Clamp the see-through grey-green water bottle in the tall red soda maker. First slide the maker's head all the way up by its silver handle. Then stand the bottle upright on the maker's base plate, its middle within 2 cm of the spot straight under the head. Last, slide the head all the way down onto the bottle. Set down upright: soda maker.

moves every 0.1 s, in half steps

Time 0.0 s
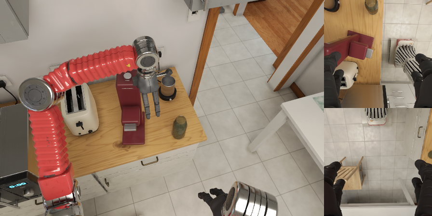C557 R547665263500600500470500595126t518426647i518574647m482574647r482426647e513630193 L496674368500600500530500405126t518574647i518426647m482426647r482574647e419635346

R498498499 L498498499
R498494499 L498494499
R497488500e518506496 L498488499e498494503
R497480500e531506494 L497480500e498488506
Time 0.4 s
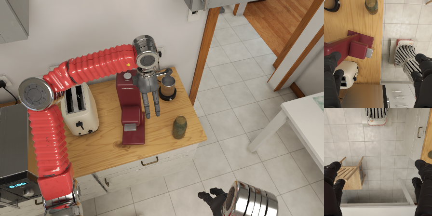C557 R547663263500600500470500595126t518426647i518574647m482574647r482426647e514631193 L495673368500600500530500405126t518574647i518426647m482426647r482574647e419635346

R498472499e532500495 L497472500e498478506
R497464498e525492497 L498464499e498470503
R496454499e522484502 L497454498e499462502
R498448499e516480505 L497450498e500460500
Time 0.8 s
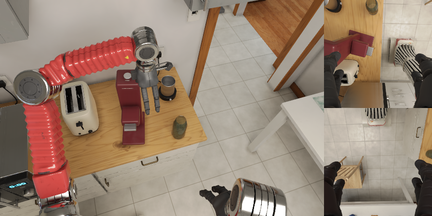C557 R546655263500600500470500595126t518426647i518574647m482574647r482426647e520629192 L495665368500600500530500405126t518574647i518426647m482426647r482574647e419628346

R500444500e513478510 L497444500e501456498
R499446502e510474510 L499446502e501456498
R497454500e509472505 L500452500e500456500
R498456499e508472503 L498454499e500458500
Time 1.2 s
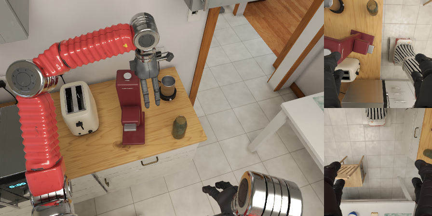C557 R546645263500600500470500595126t518426647i518574647m482574647r482426647e522624194 L495654368500600500530500405126t518574647i518426647m482426647r482574647e420619346

R498452499e505468504 L498452499e500458500
R498452499e503466505 L498452499e500458500
R498456499e502464501 L498456499e499458502
R498458499e500462500 L498458499e499460502
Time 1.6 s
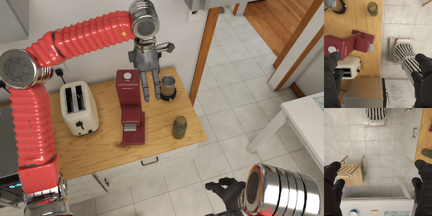C557 R547635263500600500470500595126t518426647i518574647m482574647r482426647e523616195 L495645368500600500530500405126t518574647i518426647m482426647r482574647e420610346

R500456500e500460500 L500456500e499458502
R497454500e499458502 L497454500e499456502
R497452500e496456502 L497452500e498456499
R498454499e497456500 L498454499e500458500
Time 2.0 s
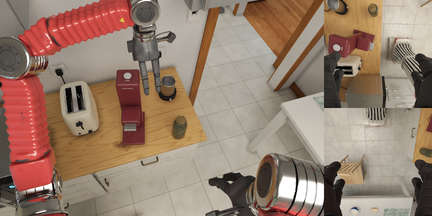C557 R547626263500600500470500595126t518426647i518574647m482574647r482426647e522607196 L495635368500600500530500405126t518574647i518426647m482426647r482574647e420600346

R498458499e498460499 L498460499e499460502
R500456500e498458499 L500456500e499460502
R500452500e499456502 L500452500e500456500
R497452500e500456500 L498452499e500456500
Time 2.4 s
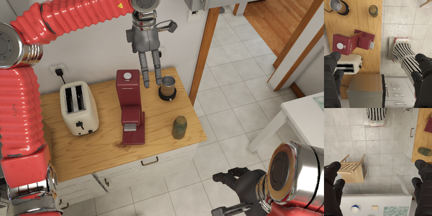C557 R547617263500600500470500595126t518426647i518574647m482574647r482426647e522598196 L496626368500600500530500405126t518574647i518426647m482426647r482574647e420591346

R497454500e500458500 L498454499e499458502
R498454499e498456499 L498454499e499456502
R498458499e500458497 L497456500e499458502
R498454499e498458499 L497454500e500458500
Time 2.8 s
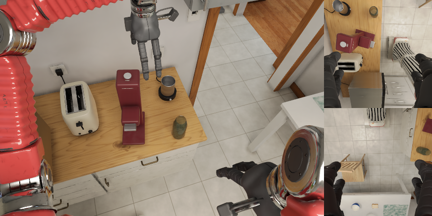C557 R547608263500600500470500595126t518426647i518574647m482574647r482426647e522589196 L496617368500600500530500405126t518574647i518426647m482426647r482574647e420582346

R498454499e499458502 L498454499e500460500
R497454500e500458500 L498456499e500460500
R497458500e501460498 L498458499e499460502
R497456500e501458498 L498456499e499458502
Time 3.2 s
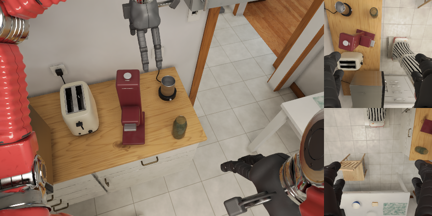C557 R547599263500600500470500595126t518426647i518574647m482574647r482426647e521580196 L496608368500600500530500405126t518574647i518426647m482426647r482574647e420574347

R498456499e501458498 L498456499e499460502
R498460499e504460495 L498462499e498462503
R498470499e506464492 L497470500e496466505
R498478499e505474494 L497478500e498476503
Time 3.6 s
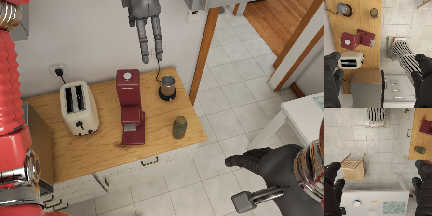C557 R547592263500600500470500595126t518426647i518574647m482574647r482426647e522571195 L496601368500600500530500405126t518574647i518426647m482426647r482574647e420565347

R498486499e501486498 L498486499e499488502
hold
hold
hold
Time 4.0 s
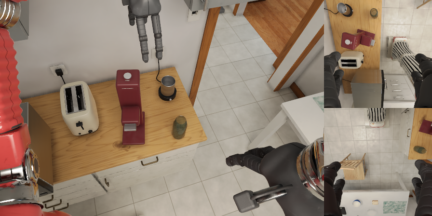C557 R547591263500600500470500595126t518426647i518574647m482574647r482426647e522570195 L496600368500600500530500405126t518574647i518426647m482426647r482574647e419564347

L503518500499494494500t500497500i500503500m500503500r500497500
L511544499497488488500t500493500i500507500m500507500r500493500
L516570500493482479500t500491500i500509500m500509500r500491500
L518586499491476475500t500490500i500510500m500510500r500490500
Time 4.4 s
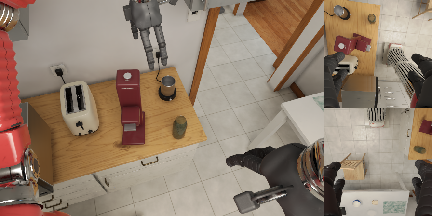C557 R547591263500600500470500595126t518426647i518574647m482574647r482426647e522570195 L499612368510599497539494408115t518566647i518434647m482434647r482566647e415568351

L518594496490474474500t500491500i500510500m500510500r500490500
L517592495490472474500t500493500i500511500m500511500r500489500
L514588496489470476500t500495500i500511500m500511500r500489500
L511582496486470479500t500495500i500511500m500511500r500489500
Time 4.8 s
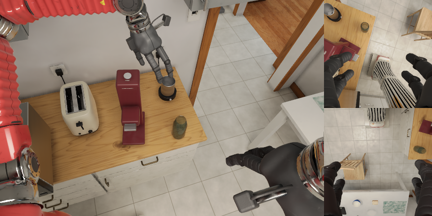C557 R547591263500600500470500595126t518426647i518574647m482574647r482426647e522570195 L503632367528596494555478419093t518556647i518447647m482447647r482553647e406581359

L508582496485470480500t500494500i500511500m500511500r500489500
L505576497486470482500t500493500i500511500m500511500r500489500
L502572494485470483500t500492500i500511500m500511500r500489500
R498496499 L501568493482472484500t500491500i500512500m500512500r500488500e467550510
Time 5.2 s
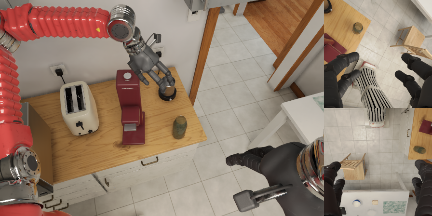C557 R547591263500600500470500595126t518426647i518574647m482574647r482426647e522570195 L505648366543590491567462437071t518548647i518460647m482460647r482540647e399595364

L498566493481470485500t500491500i500512500m500512500r500488500
L495560493481470488500t500491500i500505500m500505500r500495500
L493558492479470488500t500491500i500505500m500505500r500495500
L492556494479470488500t500491500
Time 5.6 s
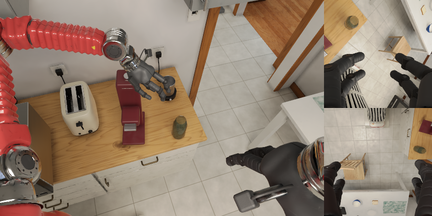C557 R547591263500600500470500595126t518426647i518574647m482574647r482426647e522570195 L505662365553584488575447460051t518536647i518469647m482469647r482531647e393599363

L491554495480470490500t500495500
L489550494480472490500t500495500
L488550493477472490500t500497499i500505499m500505499r500495499
L486546492476472491500t500493498i500510497m500510497r500490497
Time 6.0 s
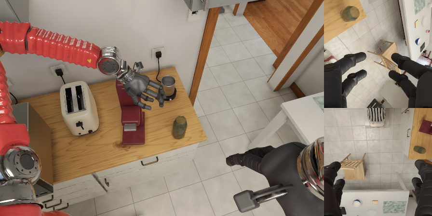C557 R547591263500600500470500595126t518426647i518574647m482574647r482426647e522570195 L503673363562577488576437486041t518530646i518473646m482473646r482527646e390598362

L485544493476472491500t500498500i500499500m500499500r500501500
L483544492476470491500i500497501m500497501r500503501
L482544494478470493500
L481546492479470491500t500501500
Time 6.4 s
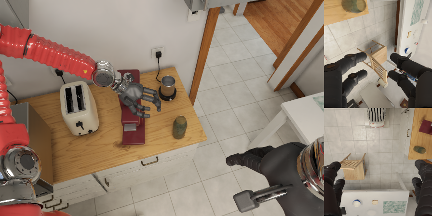C557 R547591263500600500470500595126t518426647i518574647m482574647r482426647e522570195 L500683362569571489572432513041t518529647i518472647m482472647r482528647e389598361

L480548490482468491500i500499500m500499500r500501500
L480546490485468490500
L481546488489468491500e562464505
L479548488492466491500e560488511
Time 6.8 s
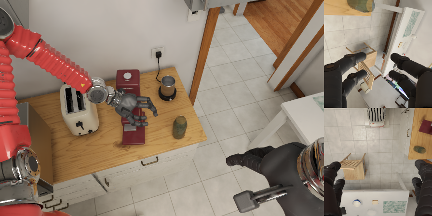C557 R547591263500600500470500595126t518426647i518574647m482574647r482426647e522570195 L496694360575566500561430537042t518529646i518471647m482471647r482529647e398591362

L475554490496464489500e554512519
L475552490499464489500e540538524
L473554489502462491500e525560527
L474550487506462492500e505584527
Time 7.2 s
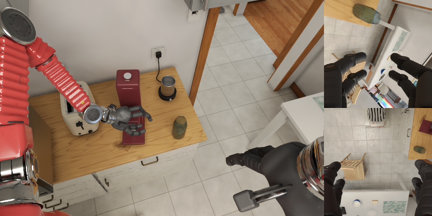C557 R547591263500600500470500595126t518426647i518574647m482574647r482426647e522570195 L491705358577560520544426551042t518529646i518471647m482471647r482529647e407598367

L474550487511462493500
L474550487512464494500
L474548487514464496500
L474548487515464497500
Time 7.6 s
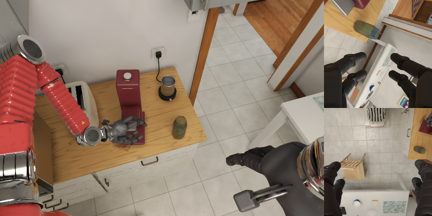C557 R547591263500600500470500595126t518426647i518574647m482574647r482426647e522569195 L486716356571554545527420554042t518529646i518471647m482471647r482529647e402623370

L474546487518466496500
L476544489520466498500
L476544489520466498500
L477544487521466499500
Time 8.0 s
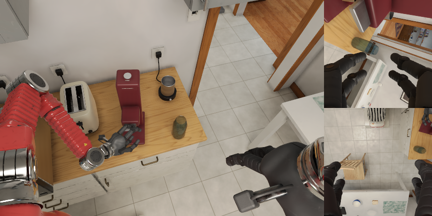C557 R547591263500600500470500595126t518426647i518574647m482574647r482426647e522569195 L480726355557546568513413547042t518529646i518471647m482471647r482529647e394654363

L479540488523470500500
L480540490523470500500
L479540491524470501500
L479538491524468501500
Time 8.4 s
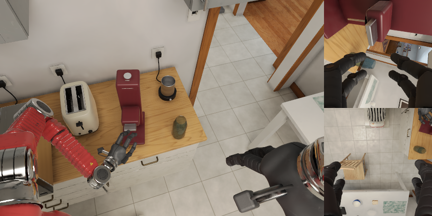C557 R547591263500600500470500595126t518426647i518574647m482574647r482426647e522569195 L475735353540533586505406533042t518529646i518471647m482471647r482529647e393677350

L480538490526470503500
L480536490525470504500e512578423
L482532491523474503500e505570420
L482528494519478502500e501556424
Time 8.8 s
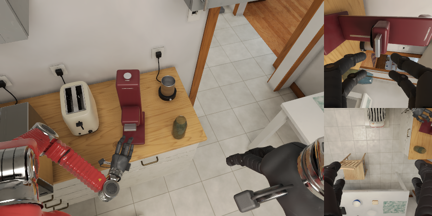C557 R547591263500600500470500595126t518426647i518574647m482574647r482426647e522570195 L471742352520517596502402517042t518529646i518471647m482471647r482529647e395694334

L488516496512486501500e502532453
L494506498e500514480
hold
hold
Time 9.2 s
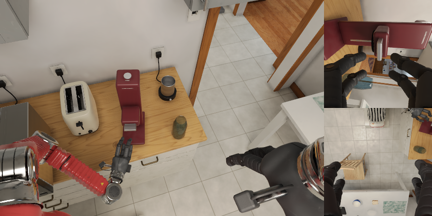C557 R547591263500600500470500595126t518426647i518574647m482574647r482426647e522570195 L470744352516514598502401514042t518529646i518471647m482471647r482529647e396698328

hold
hold
hold
L498496499
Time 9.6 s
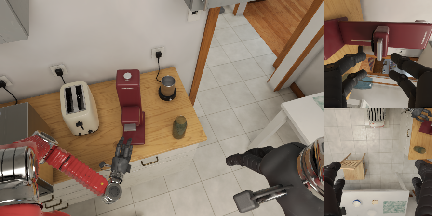C557 R547591263500600500470500595126t518426647i518574647m482574647r482426647e522570195 L470743352516514598502401514042t518529646i518471647m482471647r482529647e396698328

hold
hold
L500500516t500499500i500501500m500501500r500499500e494500495
L503502535t500496500i500505500m500505500r500495500e489498494
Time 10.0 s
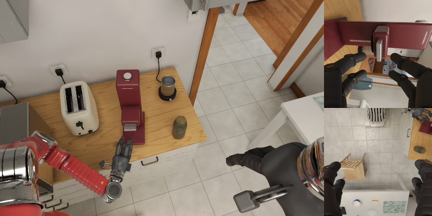C557 R547591263500600500470500595126t518426647i518574647m482574647r482426647e522570195 L470744354516514598502401514041t518529646i518471647m482471647r482529647e395698327

L504504554t500495500e494492508
L506506566t500495500i500505500m500505500r500495500
L508504567t500495500i500505500m500505500r500495500
L509500560t500495500i500505500m500505500r500495500
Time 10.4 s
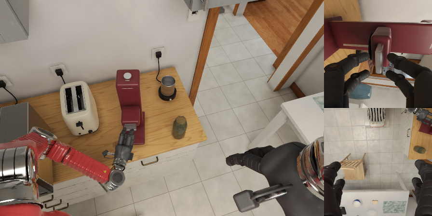C557 R547591263500600500470500595126t518426647i518574647m482574647r482426647e522570195 L472745367516514598502401514028t518522646i518478647m482478647r482522647e395695331

L507498543500500500500t500497500i500505499m500505499r500495499
L503496528t500491497i500514495m500514495r500486495
Lt500499500i500502500m500502500r500498500
Li500497501m500497501r500503501
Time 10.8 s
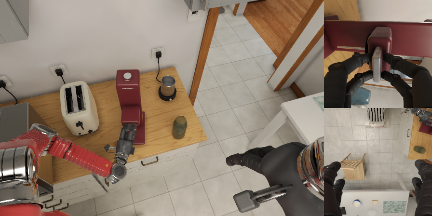C557 R547591263500600500470500595126t518426647i518574647m482574647r482426647e522570195 L472745372516514598502401514016t518517645i518484645m482484645r482515645e395694333

hold
Lt500498501i500498501m500498501r500502501
Lt500496500r500501500
Lt500495500i500499500m500499500
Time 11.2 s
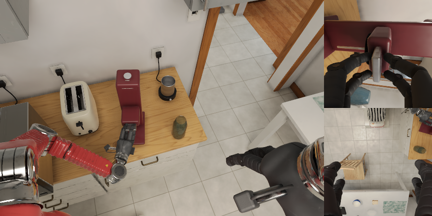C557 R547591263500600500470500595126t518426647i518574647m482574647r482426647e522570195 L472745372516514598502401514019t518516647i518481647m482481647r482519646e395694333

Lt500495500
Lt500495500
L499498502t500495500
Lt500497499i500505499m500505499r500495499
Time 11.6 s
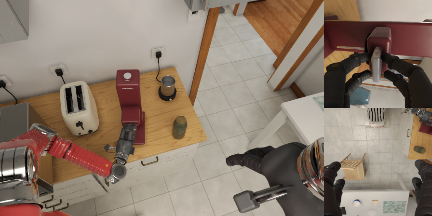C557 R547591263500600500470500595126t518426647i518574647m482574647r482426647e522570195 L472745372516514598502401514016t518512647i518480646m482480646r482519646e395694333

Lt500490495i500517494m500517494r500484494
Lt500482490i500528488m500528488r500473488
Lt500477486i500531483m500531483r500471484
L498488499i500529484m500529484r500476487
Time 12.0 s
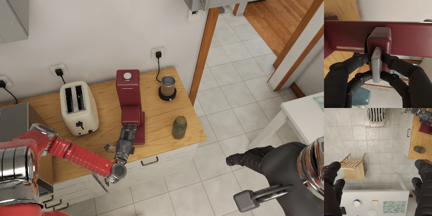C557 R547591263500600500470500595126t518426647i518574647m482574647r482426647e522570195 L472745373516514598502401514008t518510646i518486645m482486645r482510643e395694333

L500466497
L500436497t500479488
L500410497
L500404497
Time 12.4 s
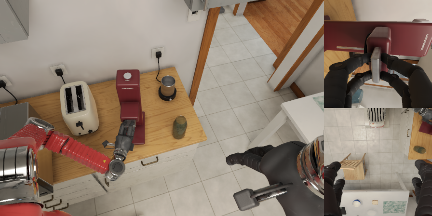C557 R547591263500600500470500595126t518426647i518574647m482574647r482426647e522570195 L472732373516515598503401514008t518510645i518486645m482486645r482510643e393690337

L500410497
L500428497
L500450497
L498468496e494498498
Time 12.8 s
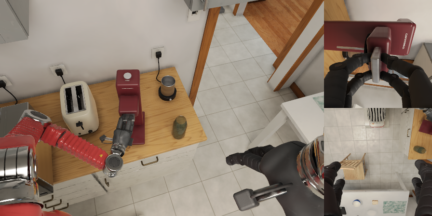C557 R547591263500600500470500595126t518426647i518574647m482574647r482426647e522570195 L472720373516515598503401514008t518510645i518486645m482486645r482510643e391684342

hold
hold
L500492497
hold
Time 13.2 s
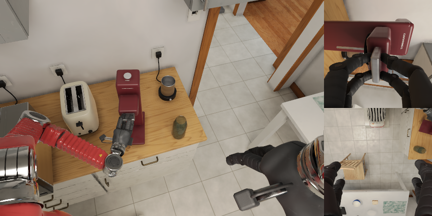C557 R547591264500600500470500595126t518426647i518574647m482574647r482426647e522570195 L472719373516514598503401514008t518509645i518486645m482486645r482510643e390684342

L500496497t500489495i500516493m500516493r500488495
L500498497t500501500i500501500m500501500r500500501
L500500497i500499500m500500501r500501500
Lm500500499
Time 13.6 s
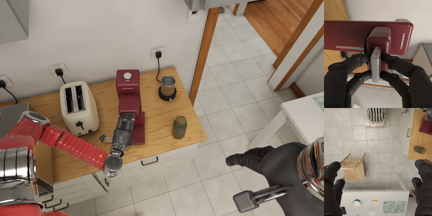C557 R547591263500600500470500595126t518426647i518574647m482574647r482426647e522570195 L472719372516514598502401514012t518512646i518483646m482484646r482511644e390685341

Lt500500499m500500499r500501499
Lt500501499i500500499m500500499
L496500486t500505500i500496500m500496500r500505500e494510488
L493500464t500513501i500489501m500490501r500512502e488524467
L495504448502504507500t500507501i500494501m500495501r500507502e486534453
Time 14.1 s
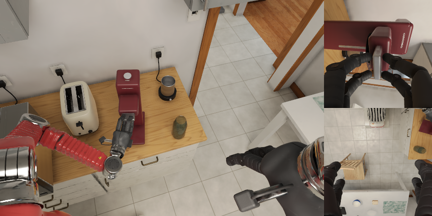C557 R547591263500600500470500595126t518426647i518574647m482574647r482426647e522570195 L472720369516514598502401514022t518517646i518480645m482480645r482516644e389687338

L505510448506510518500t500506501i500494501m500494501r500508502e492534453
L515520461510514526500t500506500i500494500m500493500r500508501e500526467
L525526484511516529500t500510500i500490500m500490500r500511501e510512490
L531528496511518531500t500511500i500488500m500488500r500513500
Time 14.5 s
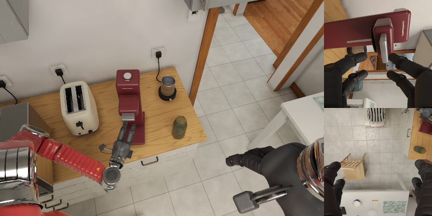C557 R547591263500600500470500595126t518426647i518574647m482574647r482426647e522570195 L475724361522512597519402507040t518527646i518471646m482471646r482527646e389692332

L532526502511520534500t500511500i500488500m500488500r500513500
L530526504511520534500t500511500i500488500m500488500r500513500
L532526505512520533500t500511500i500488500m500488500r500512500
L532526505511520531500t500511500i500488500m500488500r500512500
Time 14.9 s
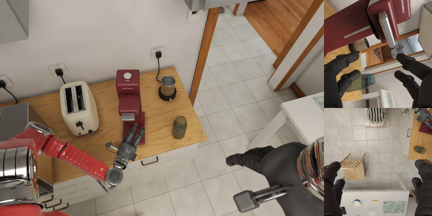C557 R547591263500600500470500595126t518426647i518574647m482574647r482426647e522570195 L482730362533510594543410495068t518541646i518457646m482457646r482542646e393692335

L532526505510518533500t500511500i500488500m500488500r500512500
L532528505510518533500t500512500i500488500m500488500r500512500
L533530506512520533500t500511500i500489500m500489500r500511500
L532530508511520531500i500494500m500494500r500506500
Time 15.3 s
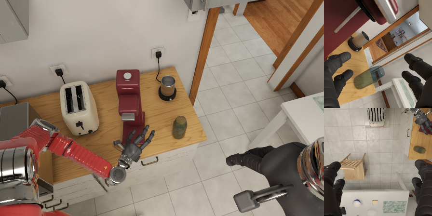C557 R547591263500600500470500595126t518426647i518574647m482574647r482426647e522570195 L490736363543512590561424480097t518556647i518443647m482443647r482556647e397692337

L534532509510520533500i500498500m500498500
L535534510510518533500
L537536511511518534500
L537538511511520534500
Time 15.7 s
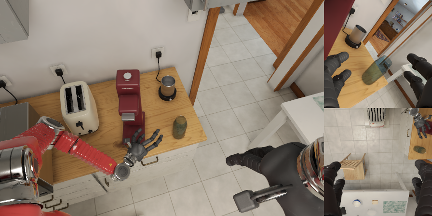C557 R547591263500600500470500595126t518426647i518574647m482574647r482426647e522570195 L498744365551516584575443466102t518559646i518440647m482441647r482559647e402691340

L537538514511520531500
L539542515511518531500
L540544517510518533500
L540548517510520533500
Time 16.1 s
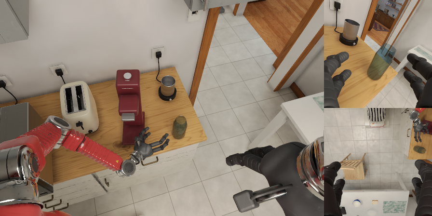C557 R547591263500600500470500595126t518426647i518574647m482574647r482426647e522570195 L507754368558522579580465451102t518559646i518440647m482441647r482559647e409692341

L541550519510520533500
L542552521510518533500e549500506
L543550523510518533500e555500505
L540544521509518530500
